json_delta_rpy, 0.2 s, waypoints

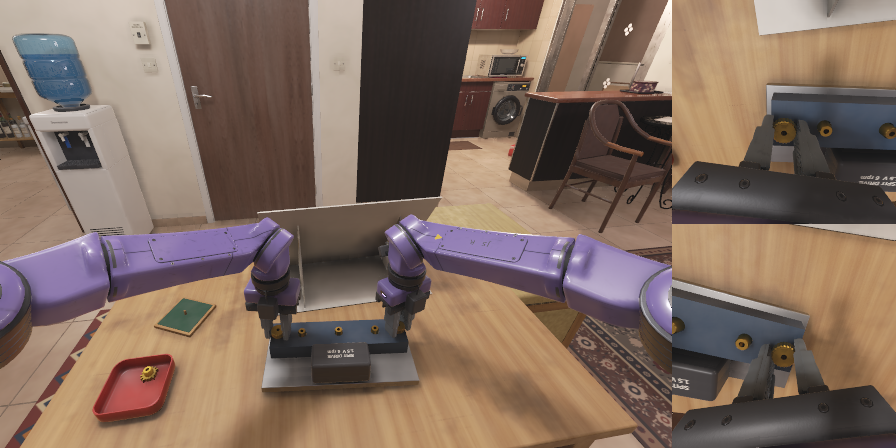R 569 -127 67, 0 0 -100, 48 -88 0, 27. L 555 121 66, -1 0 -100, -9 -100 0, 27. Base. Camera 125 0 568, 86 0 -50, 0 -100 0

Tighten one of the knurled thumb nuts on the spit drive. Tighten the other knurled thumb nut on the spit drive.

{"right": {"position": {"x": 1.2, "y": -0.2, "z": -0.5}, "rotation": {"roll": 0.0, "pitch": 0.2, "yaw": -36.5}, "grip": 0.00}, "left": {"position": {"x": 0.2, "y": -0.8, "z": -0.5}, "rotation": {"roll": -0.4, "pitch": -0.2, "yaw": -37.3}, "grip": 0.00}, "base": {"forward": -0.1, "left": 0.0, "turn_left": 0.0}}
